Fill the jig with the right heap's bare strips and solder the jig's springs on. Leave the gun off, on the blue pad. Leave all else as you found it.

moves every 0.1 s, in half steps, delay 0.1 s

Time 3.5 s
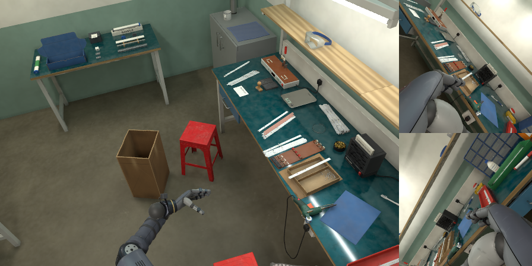C544 R548832356511492599599505490096t515488623i521606624m504606625r487607622l472604602e484906292 L477801452595518476477494403096t515512623i521394624m504394625r487393622l472396602e414860477

hold
R500496500 L500496500
R500488500e500488500 L500488500e500488500
R500478500e498478500 L500478500e498478500
R498468500e496466499 L498468500e498468500
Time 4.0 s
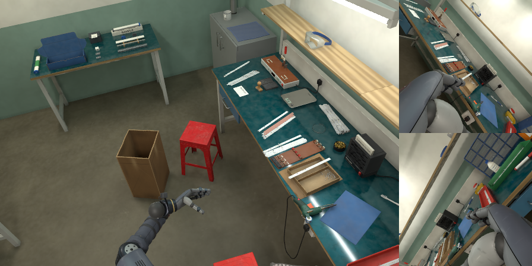C544 R548830356511492599599505490096t515488623i521606624m504606625r487607622l472604602e484905292 L477799452595518476477494403096t515512623i521394624m504394625r487393622l472396602e414859477

R498458500e500460500 L498458500e502460500
R500450500e508454502 L500450500e506450501
R500448500e512454501 L500448500e506448501
R500454500e506456499 L500454498e504454501
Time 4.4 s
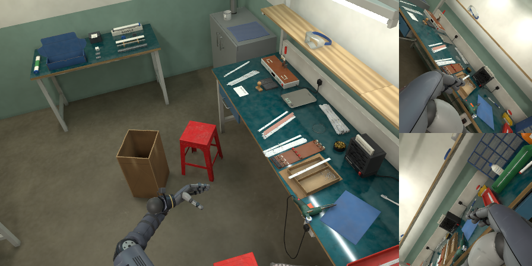C544 R548820356511492599599505490096t515488623i521606624m504606625r487607622l472604602e485896292 L477789452595518476477494403096t515512623i521394624m504394625r487393622l472396602e414850477

R500458500e500458500 L500458498e500458500
R500460500e498458500 L500460500e498460500
R500458500e500458500 L500458502e498460500
R500460500e498460500 L500460500e498462500
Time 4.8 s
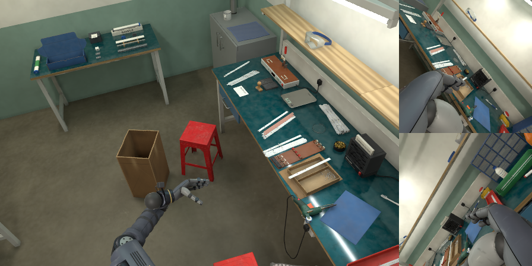C544 R548811356511492599599505490096t515488623i521606624m504606625r487607622l472604602e486887292 L477780452595518476477494403096t515512623i521394624m504394625r487393622l472396602e415840477

R500460500e498460500 L500460500e500460500
R500458500e500460500 L500458500e500458500
R500460500e498460500 L500460500e500460500
R500460500e498460500 L500460500e500460500
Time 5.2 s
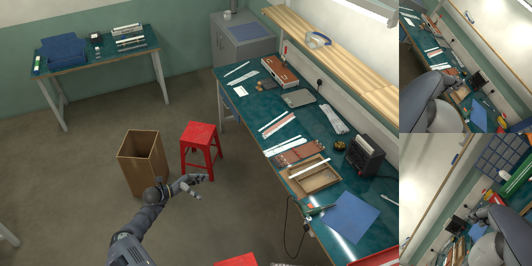C544 R548801356511492599599505490096t515488623i521606624m504606625r487607622l472604602e486878292 L477770452595518476477494403096t515512623i521394624m504394625r487393622l472396602e415831478

R500460500e498460502 L498460500e500460500
R500458500e500458500 L498458500e500458500
R498458500e500458500 L500458500e500458500
R498458500e500460500 L500458500e500458500
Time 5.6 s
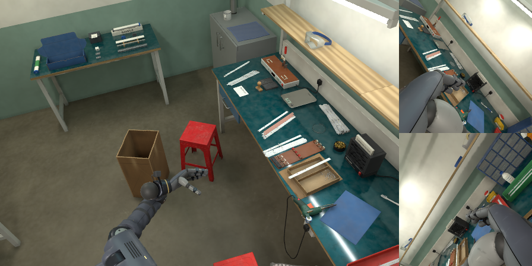C544 R548793356511492599599505490096t515488623i521606624m504606625r487607622l472604602e486869292 L477762452595518476477494403096t515512623i521394624m504394625r487393622l472396602e415822477

R500460500e498460500 L500460500e500460500
R500460500e498460500 L500460500e498460500
R500466500e494462501 L500464500e496466499
R500474500e486468499 L500474500e492474498
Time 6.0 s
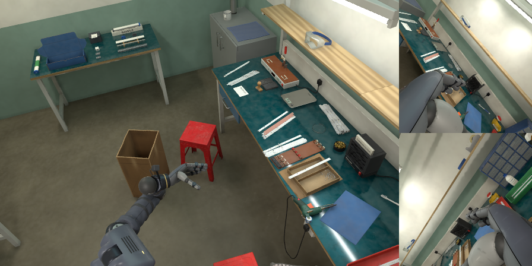C544 R548784356511492599599505490096t515488623i521606624m504606625r487607622l472604602e485860292 L477753452595518476477494403096t515512623i521394624m504394625r487393622l472396602e415813477

R500484500e490480500 L500486500e494486499
hold
L500498500
hold
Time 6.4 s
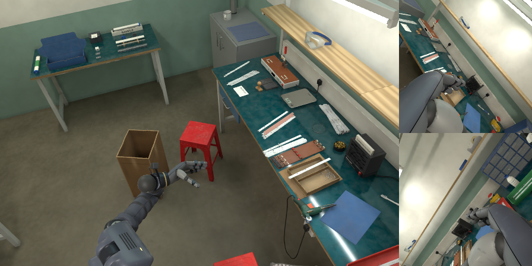C544 R548781356511492599599505490096t515488623i521606624m504606625r487607622l472604602e483855292 L477750452595518476477494403096t515512623i521394624m504394625r487393622l472396602e413810477

hold
hold
B500500501
B500500506
B500500514
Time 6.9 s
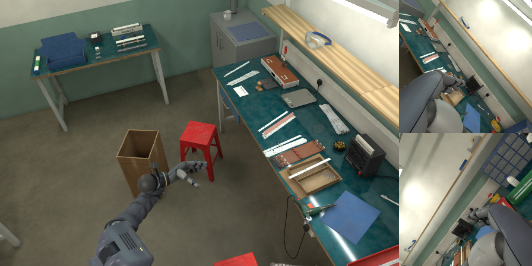C544 R548781356510492599599505490096t515488623i521606624m504606625r487607622l472604602e484855292 L476750452596518477477494403096t515512623i521394624m504394625r487393622l472396602e413810477

B500500522
L498500502 B500500530
B500500538
R500500502 L498500502 B500500545
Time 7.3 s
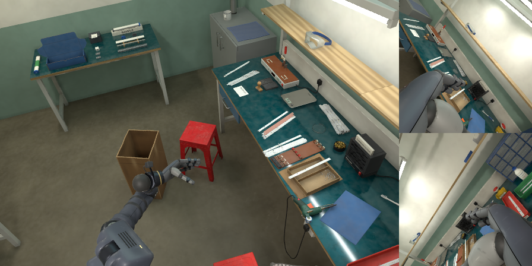C544 R547781367503492600600505497096t515488623i521606624m504606625r487607622l472604602e487855297 L469750457597518484484494401096t515512623i521394624m504394625r487393622l472396602e406810477

B500500551
B500500557
R498498502 B500500563
L498498500 B500500568
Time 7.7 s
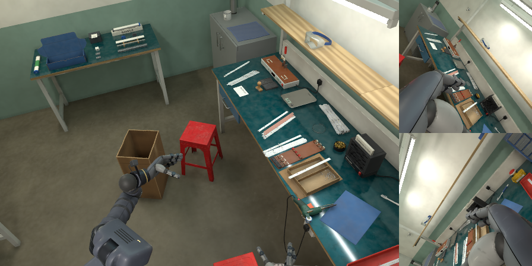C544 R542781389487492599599505513096t515488623i521606624m504606625r487607622l472604602e493855310 L450750466598518499500494400096t515512623i521394624m504394625r487393622l472396602e386810476

B500500572
B500500576
R500500500 L498500500 B500500579
B500500581
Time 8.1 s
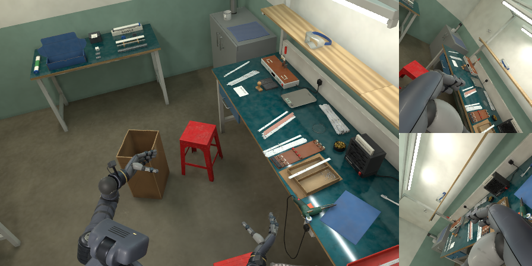C544 R529781419466492594594505535096t515488623i521606624m504606625r487607622l472604602e499855330 L422750473596518521523494403096t515512623i521394624m504394625r487393622l472396602e358810469

B500500583
B500500584
B500500583
B500500582
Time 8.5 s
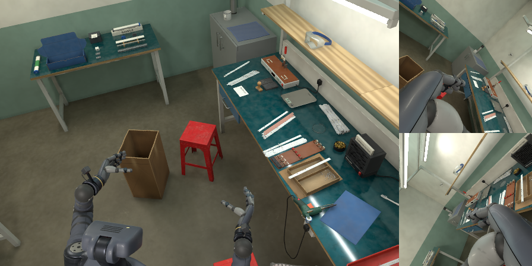C544 R507781448443492582582505557096t515488623i521606624m504606625r487607622l472604602e500855354 L390750474588518544546494411096t515512623i521394624m504394625r487393622l472396602e329810454

B500500580
B500500578
B500500574
B500500570
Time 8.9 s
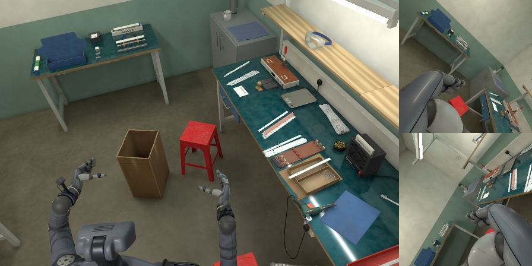C544 R480781470425492566566505575096t515488623i521606624m504606625r487607622l472604602e496855377 L360750467575518564566494425096t515512623i521394624m504394625r487393622l472396602e306810433

B500500565
B500500560
B500500554
L502500500 B500500548
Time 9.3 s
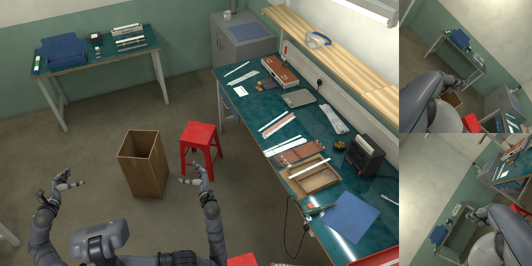C544 R455781482414492551550505586096t515488623i521606624m504606625r487607622l472604602e488855395 L338750456561518577579494439096t515512623i521394624m504394625r487393622l472396602e290810411

B500500541
R502500498 B500500533
B500500526
L502498500 B500500518
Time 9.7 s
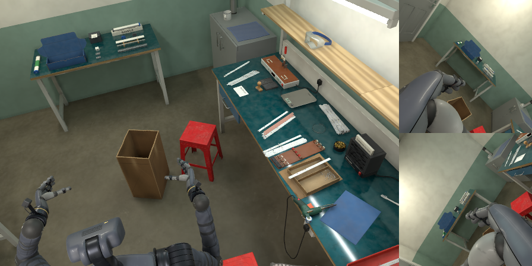C544 R439781487409492540540505592096t515488623i521606624m504606625r487607622l472604602e481855405 L326750447552518584586494449096t515512623i521394624m504394625r487393622l472396602e283810396

R504500501 L503498503 B500500510
B502500502
R502500500 B509500498
B521500497
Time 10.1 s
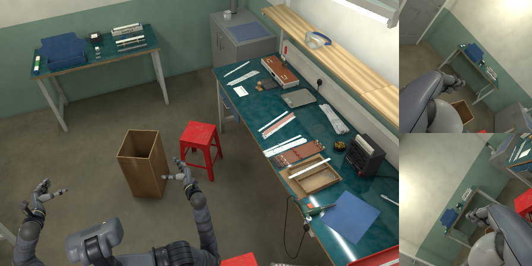C544 R436781488408492538538504593096t515488623i521606624m504606625r487607622l472604602e479855408 L323750446549518585587494451096t515512623i521394624m504394625r487393622l472396602e282810392

B533500495
B543500494
B551500493
L500502502 B557500492
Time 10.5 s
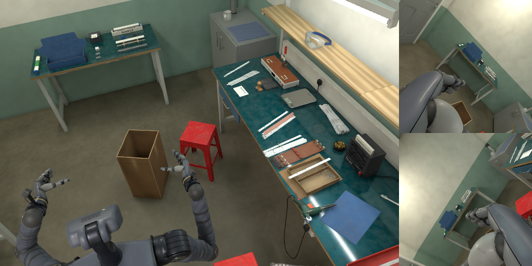C544 R433781502408492539539505592096t515488623i521606624m504606625r487607622l472604602e476855419 L320750462550518585586494450096t515512623i521394624m504394625r487393622l472396602e278810406

B562499491
B565499491
B566499492
B564500493
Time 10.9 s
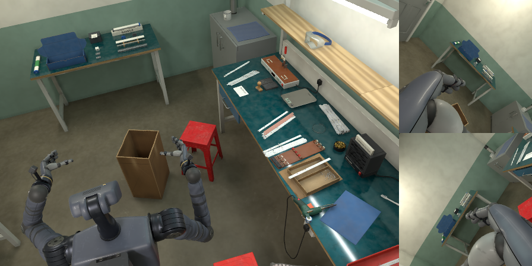C544 R430781528409492542541505591096t515488623i521606624m504606625r487607622l472604602e471855443 L316750490553518583585494447096t515512623i521394624m504394625r487393622l472396602e273810435

B560500493
B554500493
B547500493
B537500495
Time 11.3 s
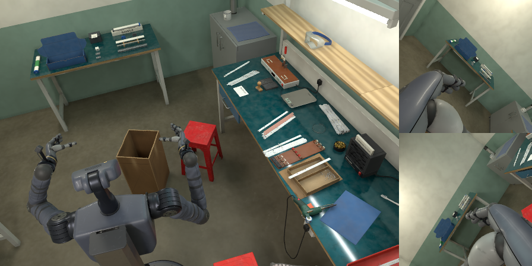C544 R427781552410492543543505590096t515488623i521606624m504606625r487607622l472604602e466855467 L312750517554518582584494446096t515512623i521394624m504394625r487393622l472396602e268810463

B527500496
B515500497
R502496492 B506500497
B506500492
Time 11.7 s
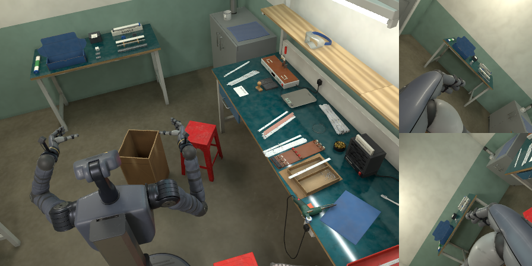C544 R426781562411492544544505590096t515488623i521606624m504606625r487607622l472604602e464855478 L311750528555518581583494445096t515512623i521394624m504394625r487393622l472396602e265810476

B514500482
B523499469
R502506511 L501504515 B531499458
B538498449
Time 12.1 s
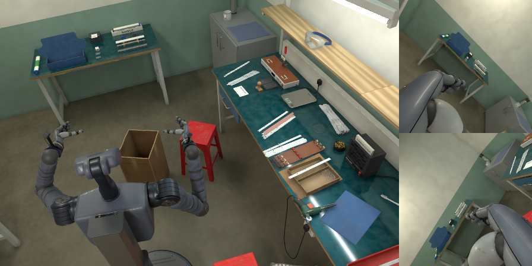C544 R434781564414492551550504586096t515488623i521606624m504606625r487607622l472604602e465855479 L317750538561518577579494439096t515512623i521394624m504394625r487393622l472396602e267810488

B544497441
L504500501 B549497433
R503502503 B553496430
B556496425
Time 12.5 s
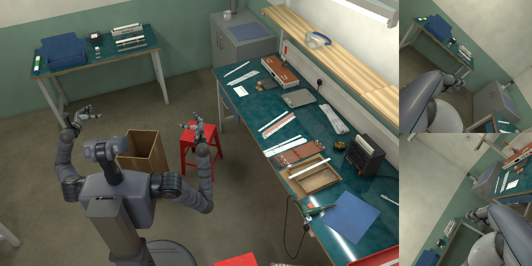C544 R457781572425492565565504576096t515488623i521606624m504606625r487607622l472604602e472855482 L337750569574518565567494426096t515512623i521394624m504394625r487393622l472396602e279810526

B558496423
B558496424
B557496424
B554496427
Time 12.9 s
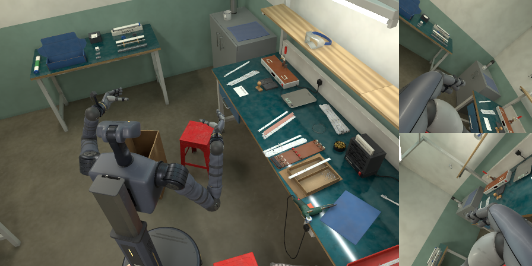C544 R488781576442492581581505558096t515488623i521606624m504606625r487607622l472604602e481855485 L371750601587518546547494412096t515512623i521394624m504394625r487393622l472396602e303810573

B550496432
B546497439
B541497447
B534498456
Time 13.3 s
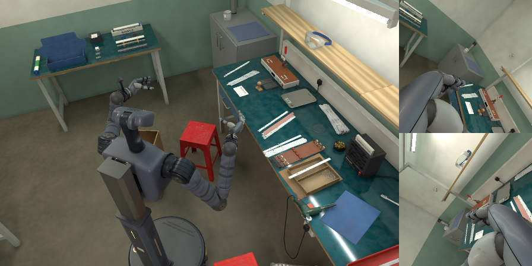C544 R515781574460492591591505541096t515488623i521606624m504606625r487607622l472604602e489855486 L405750622595518527529494404096t515512623i521394624m504394625r487393622l472396602e334810609

L497498497 B526498466
R497498497 B517499478
R495496497 B509499488
R494496499 L493498496
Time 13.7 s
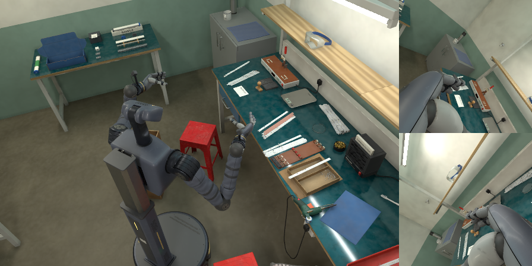C544 R527782571468492595595505532096t515488623i521606624m504606625r487607622l472604602e494855486 L422750629597518518520494402096t515512623i521394624m504394625r487393622l472396602e353810625

hold
hold
hold
L502500500
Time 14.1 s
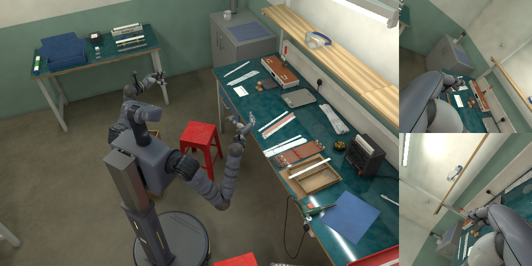C544 R526781571469492595595505532096t515488623i521606624m504606625r487607622l472604602e494855486 L421750629597518518519494402096t515512623i521394624m504394625r487393622l472396602e353810626

hold
hold
hold
hold
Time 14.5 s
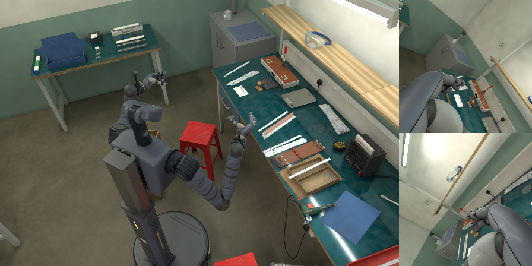C544 R526781571469492595595505532096t515488623i521606624m504606625r487607622l472604602e494855486 L422750629597518518519494402096t515512623i521394624m504394625r487393622l472396602e354810626

B501500499
B505500492
B514500480
R504502501 B524499466
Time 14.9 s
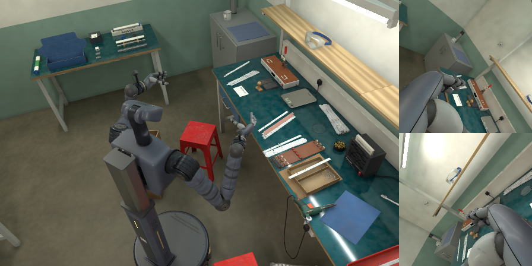C544 R528781569471492595595504530096t515488623i521606624m504606625r487607622l472604602e494855486 L424750629597518516517494402096t515512623i521394624m504394625r487393622l472396602e356810627

B533499456
R508504502 L511502505 B540499448
B546498439
B549497431
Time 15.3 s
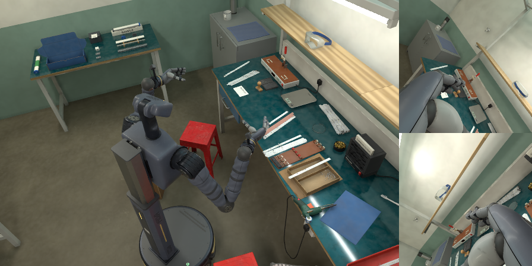C544 R546781561486492599599505515096t515488623i521606624m504606625r487607622l472604602e499855483 L453750637598518501502494400096t515512623i521394624m504394625r487393622l472396602e381810643

B549497429
B547497432
B543498436
B538498445
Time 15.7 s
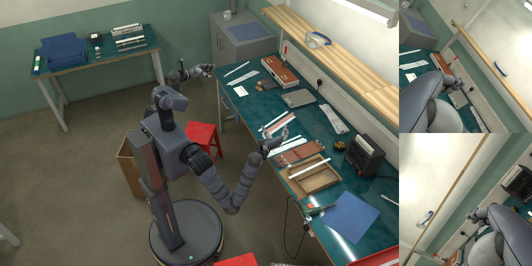C544 R569781545507492599600505493096t515488623i521606624m504606625r487607622l472604602e506855479 L495750639596518480481494402096t515512623i521394624m504394625r487393622l472396602e425810660

B530499455
B521499468
R496498499 B511500483
R494496501 L490498500 B506500493
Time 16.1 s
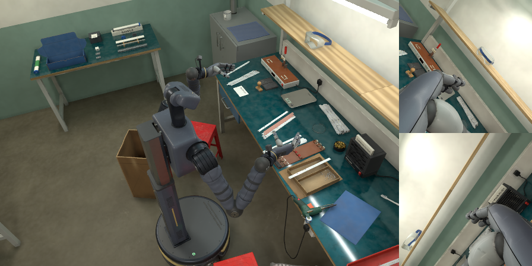C544 R580781533519492598598505482096t515488623i521606624m504606625r487607622l472604602e510855475 L518750636593518469469494405096t515512623i521394624m504394625r487393622l472396602e455810666

R493496503 B512500494
B526499488
B539499485
B550499484
